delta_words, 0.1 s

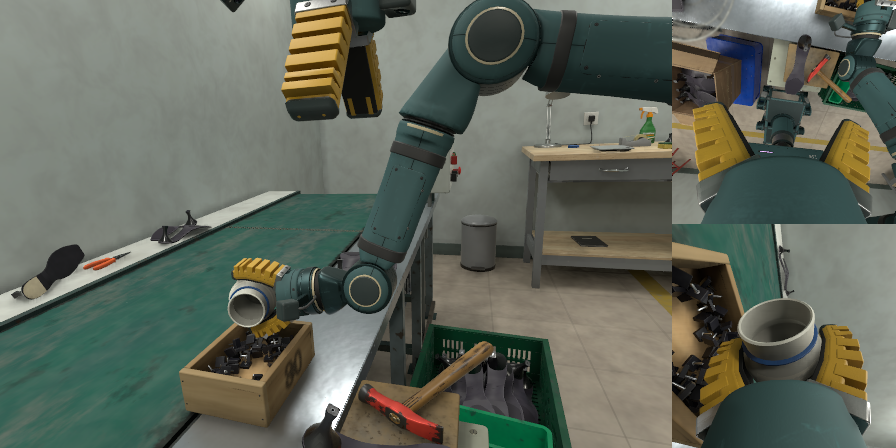R -153 258 563, -96 17 24, -17 -99 2, 67. L 6 -3 323, 0 100 0, 32 0 95, 87. Camera 400, -2 25 97, 100 6 0

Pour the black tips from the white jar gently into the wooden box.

R down 2 tipaway 12 ccw 2 tipright 2 close 13 L right 0 open 1
